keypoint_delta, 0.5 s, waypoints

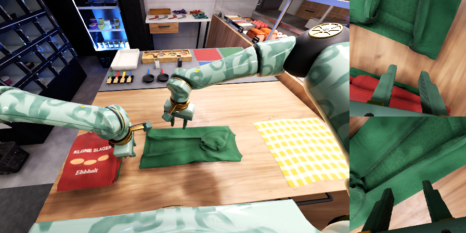R 17 428 292, -1 100 -6, -95 1 31, 43. L -170 453 188, -1 100 5, 15 6 -99, 33. Base. Head -4 52. Camera 1351, 0 78 62, 100 0 0

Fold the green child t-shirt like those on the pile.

R468505526496502514492498502 L510504488515499494477501490 B500500500
